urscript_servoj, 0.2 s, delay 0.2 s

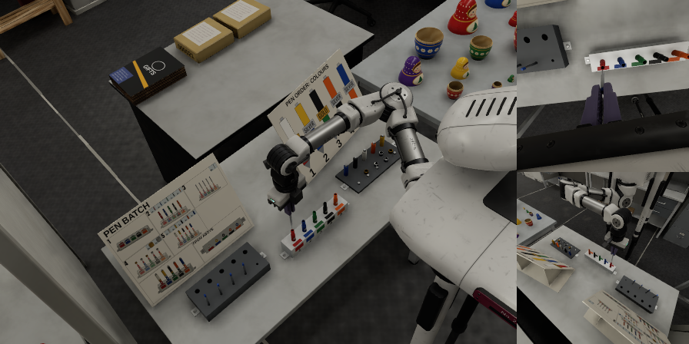R joints 41 103 -80 125 -74 91 -100, 593 150 216, 0 0 -100, 9 -100 0, 5. Torso joints 659. Base. Camera -41 640 1362, 54 -35 -77, -66 -74 -13
servoj([0.7178, 1.7919, -1.3962, 2.1769, -1.2927, 1.5889, -1.7466])
rq_move(244)
set_torso([0.659])
set_base([0.000, 0.000, 0.0000])

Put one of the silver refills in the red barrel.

servoj([0.7135, 1.7614, -1.4565, 2.1935, -1.3520, 1.5548, -1.7381])
rq_move(255)
